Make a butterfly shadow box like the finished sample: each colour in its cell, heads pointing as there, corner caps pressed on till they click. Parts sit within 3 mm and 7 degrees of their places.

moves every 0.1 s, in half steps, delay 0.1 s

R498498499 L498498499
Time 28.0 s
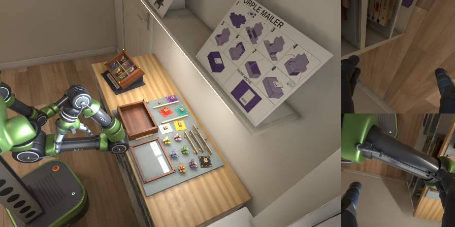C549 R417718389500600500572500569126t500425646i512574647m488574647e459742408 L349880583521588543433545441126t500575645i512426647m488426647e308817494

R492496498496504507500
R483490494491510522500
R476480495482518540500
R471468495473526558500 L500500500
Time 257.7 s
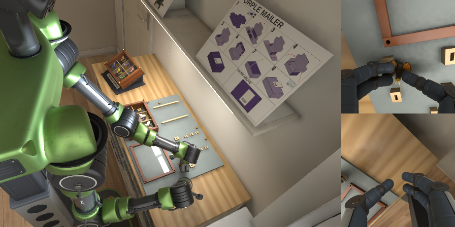C549 R536757345500600501466501406014t500484646i512515647m488515647e448725317 L546791405501600495483505598011t500514628i512486630m488486630e469703406

Lt500505503
Li500498502m500499502
Lt500497502i500504501m500504501
hold
Lt500496501i500505500m500505500
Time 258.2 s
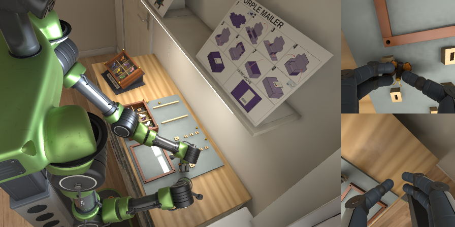C549 R536757345500600501466501406014t500484646i512515647m488515647e448725317 L546791405501600495483505598010t500513629i512487630m488487631e469703406

Lt500502501i500505500m500505500
Lt500501501i500501500m500501500
Lt500498499i500501499m500501499
Lt500496499i500501499m500501499
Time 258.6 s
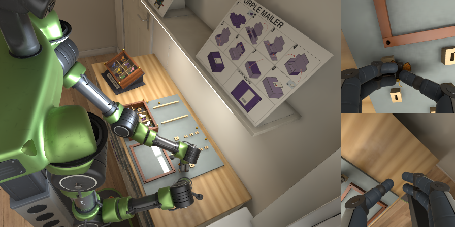C549 R536757345500600501466501406014t500484646i512515647m488515647e448725317 L546791405501600495483505598003t500511629i512491631m488491631e469703406

Lt500497499
L495502502m500502499
L495496502
L495490502
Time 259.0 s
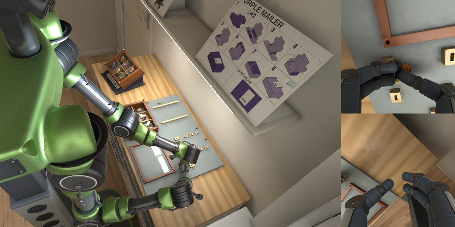C549 R536757345500600501466501406014t500484646i512515647m488515647e448725317 L546791405501600495483505598003t500509628i512490630m488490630e469704406

L496488500
L497488501t500498499i500503498m500503499
hold
L497494501
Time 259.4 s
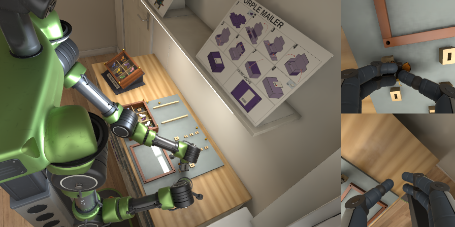C549 R536757345500600501466501406014t500484646i512515647m488515647e448725317 L546790405501600495483505598001t500509628i512490630m488490630e468704406

Lt500497499i500503499
hold
hold
L497490501
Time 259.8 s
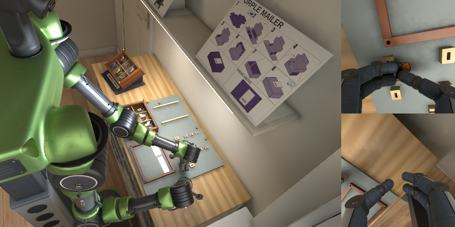C549 R536757345500600501466501406014t500484646i512515647m488515647e448725317 L546789405501600495483505598001t500509629i512491631m488491631e468705407

L496478504
L487462516
L474452534500498500500
L456448561500496500500
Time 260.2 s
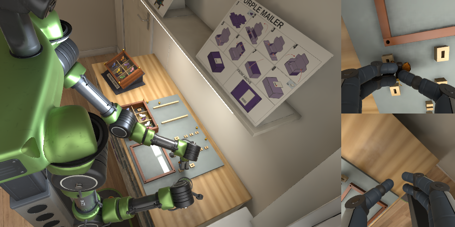C549 R536757345500600501466501406014t500484646i512515647m488515647e448725317 L545786406501600495483505598001t500509629i512491631m488491631e466706407

L440448584500494500500
L427452600500492500500
L423458609500490500500
L420464610502490501500
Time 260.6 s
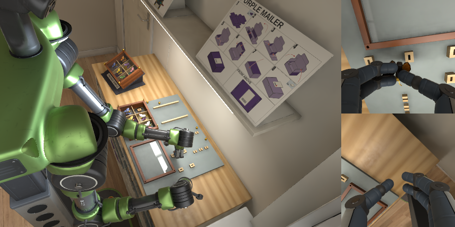C549 R536757345500600501466501406014t500484646i512515647m488515647e448725317 L536777420501600495479505598001t500509629i512491631m488491631e454714413

L421468612502490501500
L420472610502492501500
L419474612500492500500
L419476612500492500500
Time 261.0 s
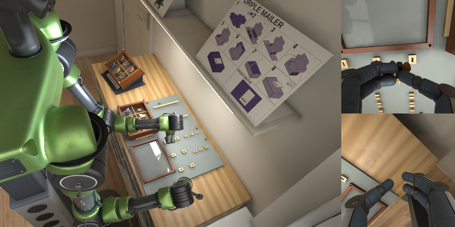C549 R536757345500600501466501406014t500484646i512515647m488515647e448725317 L523772439502600495474505596001t500509629i512491631m488491631e442720419

L421478612502490501500
L421482612502490501500
L421484612502490501500
L419488612502492501500
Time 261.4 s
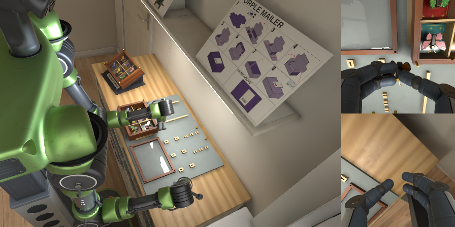C549 R536757345500600501466501406014t500484646i512515647m488515647e448725317 L510769458502600495469505595001t500509629i512491631m488491631e432723423

L419490612502492501500
L419494612502492501500t500496498
L421498612500490500500
L421504612500490500500
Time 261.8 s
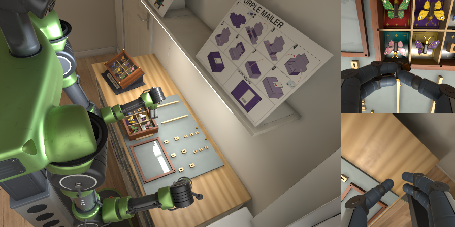C549 R536757345500600501466501406014t500484646i512515647m488515647e448725317 L496767477502600495464505593001t500509629i512491631m488490631e425724425

L421510612502490501500
L421524608502492501500
L428536598502492501500
L445546573
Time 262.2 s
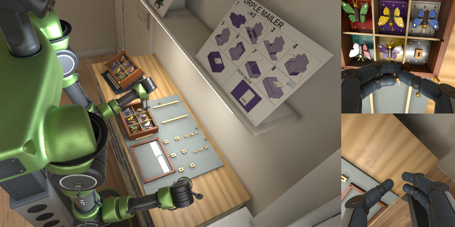C549 R536757345500600501466501406014t500484646i512515647m488515647e448725317 L483770495502600495459506591001t500509629i512491631m488490631e423724428

L466548546503496499500
L483534521
L494518508
hold
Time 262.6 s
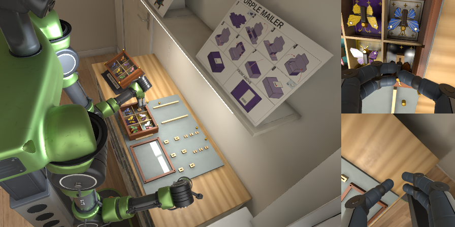C549 R536757346500600501466501406014t500484646i512515647m488515647e448725317 L478777503502600495457505590001t500509629i512491631m488490631e422724430

L498500499
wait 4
L499498497
hold
hold
hold
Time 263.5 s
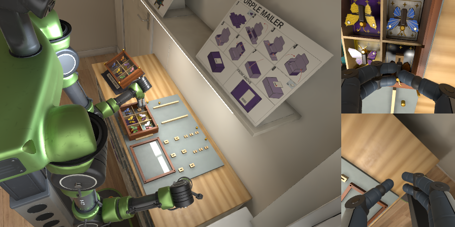C549 R536757345500600501466501406014t500484646i512515647m488515647e448725317 L478777503502600496457505590001t500509629i512491631m488490631e422724430

L501516498499500502500
L503530499
L503540499
L500538500
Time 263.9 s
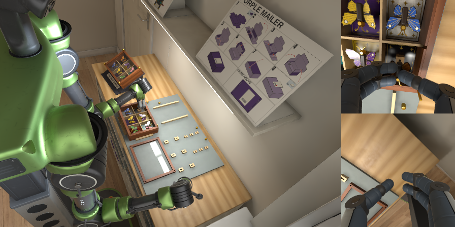C549 R536757345500600501466501406014t500484646i512515647m488515647e448725317 L478780503502600495457505590001t500509629i512491631m488490631e422724430

L500532500
L498524499
hold
hold
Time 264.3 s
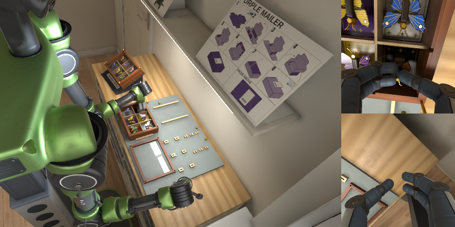C549 R536757345500600501466501406014t500484646i512515647m488515647e448725317 L478786504502600495457505590001t500509629i512491631m488490631e423724430

hold
Lt500496497i500503499
hold
hold
Lt500498498i500502499m500501499
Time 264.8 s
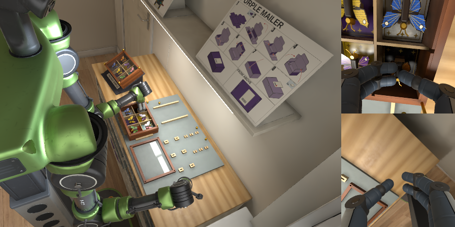C549 R536757345500600501466501406014t500484646i512515647m488515647e448725317 L478786503502600495457505590001t500508628i512490631m488490631e423724430

Lt500500501i500500499m500501500
Lt500502501i500499500m500499500
Lt500503500i500497500m500497500
Lt500504500i500496500
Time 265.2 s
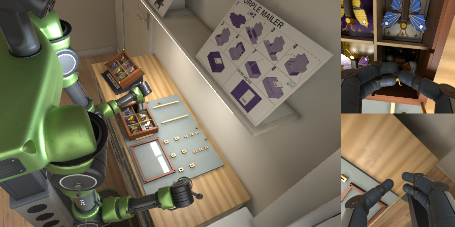C549 R536757345500600501466501406014t500484646i512515647m488515647e448725317 L478786503502600495457505590002t500509629i512490631m488490631e423724430

Li500497500
hold
hold
Lt500502501
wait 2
L498488499t500502501
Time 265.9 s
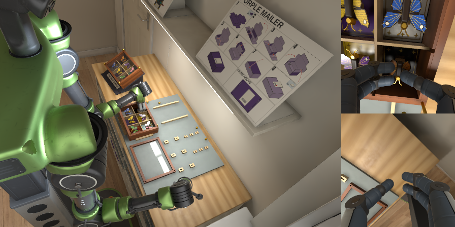C549 R536757345500600501466501406014t500484646i512515647m488515647e448725317 L478786503502600496457505590008t500512628i512487631m488487631e423724430

L500474500
L500466500
L498466499
L498476499
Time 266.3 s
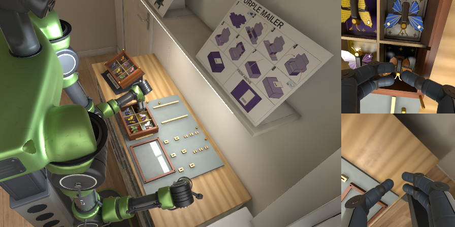C549 R536757346500600501466501406014t500484646i512515647m488515647e448725317 L478782504502600495457505590010t500514629i512487631m488487631e423724430

hold
hold
hold
hold
Lt500503503i500498502m500497502
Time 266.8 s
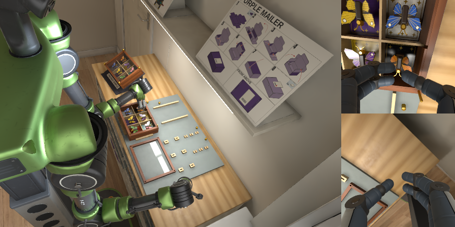C549 R536757345500600501466501406014t500484646i512515647m488515647e448725317 L478780504502600495457505590010t500514629i512487631m488487631e423724430

Lt500516512i500486511m500485511
Lt500538519i500464518m500463518
Lt500551513i500451513m500451513
Lt500544504i500456504m500456504
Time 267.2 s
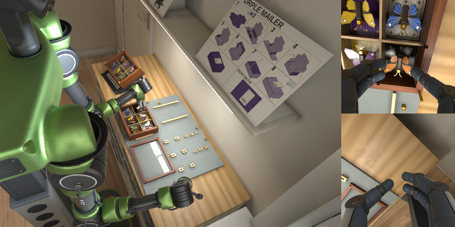C549 R536757345500600501466501406014t500484646i512515647m488515647e448725317 L478780503502600495457505590053t500532645i512462647m488462647e423724430

Lt500539498i500474498
Lt500535493i500488497m500488497
Lt500533490
Lt500530488m500498499
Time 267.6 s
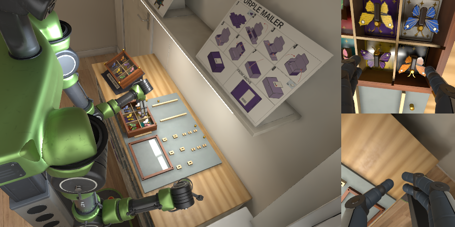C549 R537757345500600501466501406014t500484646i512515647m488515647e448725317 L479780502501600496457504590116t500560650i512427647m488427647e423724430

Lt500528488i500499500
Lt500524488
Lt500520489
hold
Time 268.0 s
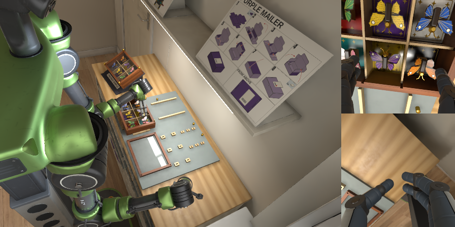C549 R536757345500600501466501406014t500484646i512515647m488515647e448725317 L479781503502600494457506590126t500576645i512426646m488426646e423724430

hold
hold
Lt500512493
Lt500511494
Lt500510494
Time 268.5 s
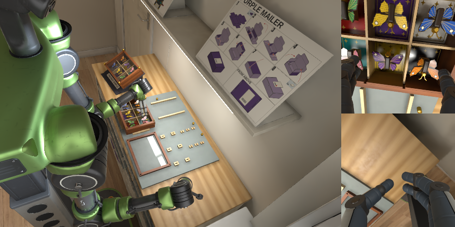C549 R536757345500600501466501406014t500484646i512515647m488515647e448725317 L479781503502600494457506590126t500580643i512426647m488426646e423724430

Rm500501500 Lt500507496i500501500m500501500
R493504510500494500500t500495500i500505500m500506500 L497482501504492502500t500489501i500509500m500510500
R485512526500486500500m500505500 L499460493504484502500t500484502i500512500m500512500
R476526548500476500500m500504500 L503444477504464502500t500483503i500511500m500511500
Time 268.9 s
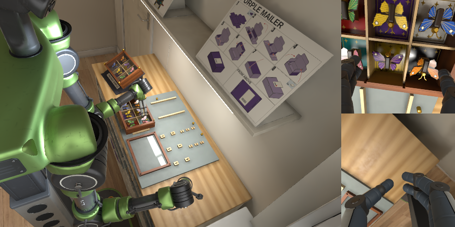C549 R536757346500600501467501406016t500483646i512516647m488516647e448725317 L478780503502600495456506590126t500579643i512429647m488429647e423724430

R467536566500466500500i500502500 L508440457502444501500t500486501i500511500m500511500
R463544578500460500500 L511446443504428496500t500487500i500511500m500511500
R459546582500456500500 L514454433508422488500t500489500i500511500m500511500
R458548584502456501500 L513466426515424474500t500488500i500511500m500511500
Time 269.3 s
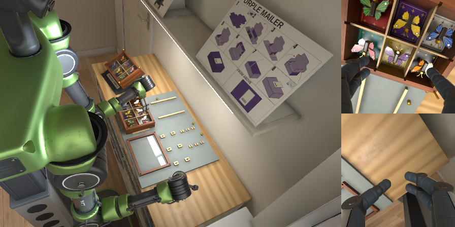C549 R532762355500600500484500401024t500479646i512520647m488520647e447725316 L480771498503600497434504575096t500558646i512444647m488445647e424724430

R457548586502456501500 L512474423522430460500t500488500i500511500m500512500
R457548586502456501500 L510482422522434448500t500488500i500511500m500512500
R457548586500456500500 L508488426514434445500t500488500i500511500m500512500
R458548584500456500500 L506492434504432444500t500488500i500512500m500512500
